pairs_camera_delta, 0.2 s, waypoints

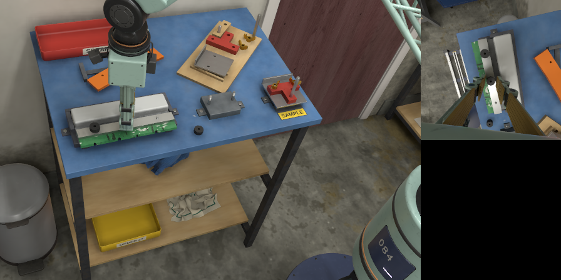R -212 -60 1209, -15 62 77, -3 -78 63, 34. Camera 1869, 15 -63 -76

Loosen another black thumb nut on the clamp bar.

position x=-1 y=+0 z=+1 rotation rx=-8.5 ry=+35.2 rz=+42.9
